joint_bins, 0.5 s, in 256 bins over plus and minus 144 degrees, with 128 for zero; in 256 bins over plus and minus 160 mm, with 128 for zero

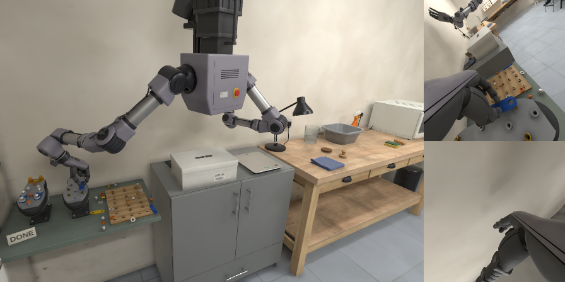R joints -46 18 139 42 64 -153, 237 -423 567, 2 -73 68, 82 40 41, 96, tips 15 -12 123, 26 105 124, 5 106 125, -16 106 122, -40 102 103. L joints 13 46 68 76 -105 -117, 358 531 208, 1 2 -100, 25 97 2, 0, tips 15 -36 123, 21 -58 124, 5 -45 63, -12 -42 56, -28 -40 51. Torso joints 658. Base. Camera -784 869 813, 63 -69 -34, -73 -68 3

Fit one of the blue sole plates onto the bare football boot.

128 128 128 128 128 128 255 128 128 128 128 128 128 128 128 128 128 128 128 128 128 128 131 125 123 123 127 125 1 128 128 128 128 128 128 128 128 128 128 128 128 128 128 128 128 128 128 128
